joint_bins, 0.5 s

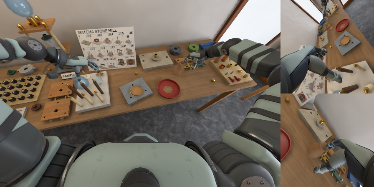R joints 120 45 40 72 29 -22 -72, 630 -348 151, 0 0 -100, 93 37 0, 75, tips 13 -4 105, 20 83 105, 5 84 105, -9 34 55. L joints 160 5 -35 115 -53 -29 -52, 440 261 261, 0 -1 -100, -63 78 0, 81, tips 13 10 103, 18 -89 104, 3 -89 105, -11 -90 102. Torso joints 689. Base. Head 0 60. Camera 121 -1 625, 49 0 -87, 0 -100 0

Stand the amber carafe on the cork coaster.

111 94 139 100 148 155 189 170 127 132 129 128 125 129 128 124 128 128 128 127 128 128 128 128 128 128 128 255 128 128 128 128 128 128 128 128 128 128 128 128 128 128 128 128 128 128
